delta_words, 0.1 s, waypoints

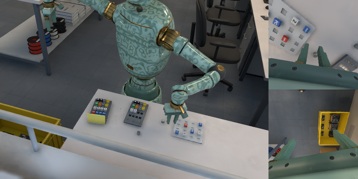R -475 763 1492, 0 100 0, -5 0 -100, 110. L 271 1007 933, -3 100 1, -99 -2 -14, 27. Base. Camera 1817, 4 65 76, 100 -7 0

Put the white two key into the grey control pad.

R right 0 tipaway 0 L right 52 down 7 near 29 tipnear 1 cw 16 tipright 1 B500500500
